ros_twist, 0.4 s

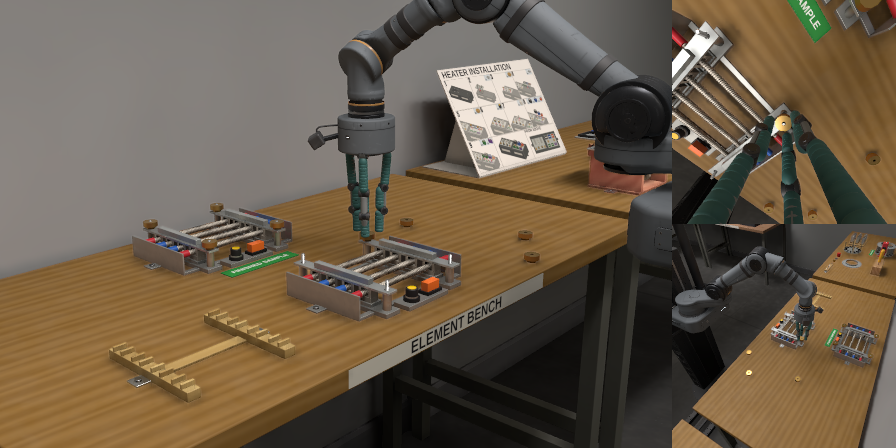R 615 194 68, -1 0 -100, 100 3 -1, 30. Base. Camera -287 1232 487, 66 -70 -29, -73 -68 -1

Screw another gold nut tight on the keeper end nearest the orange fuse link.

twist: {linear: {x: 0.066, y: -0.174, z: 0.048}, angular: {x: 0.02, y: 0.00, z: 1.29}}
gripper: {position: 0.031}
cmd_vel: {linear: {x: 0.000, y: 0.000}, angular: {z: 0.000}}
